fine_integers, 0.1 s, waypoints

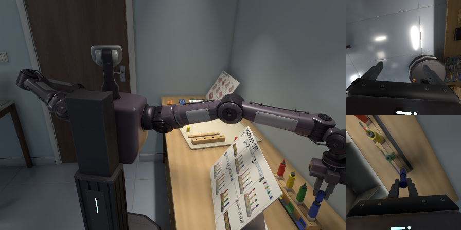R -120 -821 169, 0 0 -100, -29 -96 0, 21. L 404 380 3, 0 0 -100, 0 -100 0, 110. Base. Camera -757 -399 706, 90 14 -41, 17 -99 2
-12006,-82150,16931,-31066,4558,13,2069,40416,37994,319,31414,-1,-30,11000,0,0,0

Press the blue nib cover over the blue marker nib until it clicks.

-11938,-82157,16041,-31040,4460,39,1156,40420,37997,313,31404,-3,-13,11000,57,30,2
